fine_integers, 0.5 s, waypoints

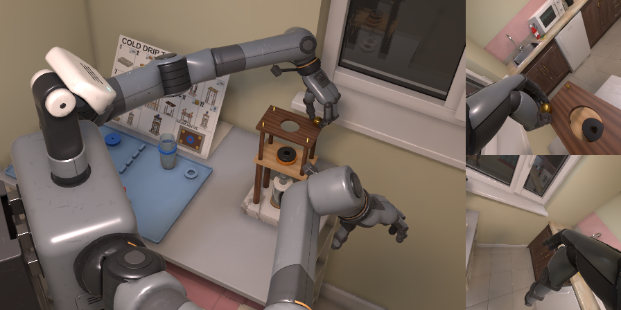R 543 -223 1337, 0 0 -100, 100 0 0, 96, tips 17 -13 122, 29 106 123, 6 107 125, -18 107 121. L 734 255 1161, 1 0 -100, -43 90 -1, 16, tips 16 -30 123, 25 -65 125, 6 -61 124, -14 -42 57. Base. Camera -14 -780 2315, 30 62 -72, 91 -40 3
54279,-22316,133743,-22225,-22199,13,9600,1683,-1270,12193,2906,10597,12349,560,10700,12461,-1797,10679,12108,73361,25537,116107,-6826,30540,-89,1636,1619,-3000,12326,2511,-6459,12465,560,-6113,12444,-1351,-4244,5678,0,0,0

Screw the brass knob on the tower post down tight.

54177,-22403,133772,-22226,-22198,-5,9600,1682,-1266,12195,2905,10593,12351,560,10697,12462,-1797,10676,12109,73107,25511,116242,-14534,27821,178,2223,1700,-2632,12349,2516,-6715,12467,560,-6363,12457,-1328,-4169,5727,8,12,-1
